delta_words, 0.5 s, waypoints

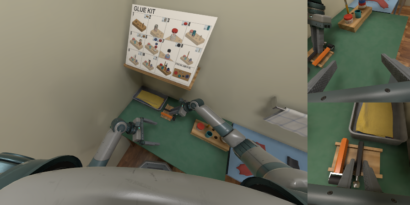R 151 777 458, -51 82 27, 47 0 88, 24. L 16 680 238, 76 65 7, 10 0 -100, 127. Base. Head 6 54. Camera 799, 0 81 58, 100 0 0

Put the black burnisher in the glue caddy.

R right 0 close 13 B500500500
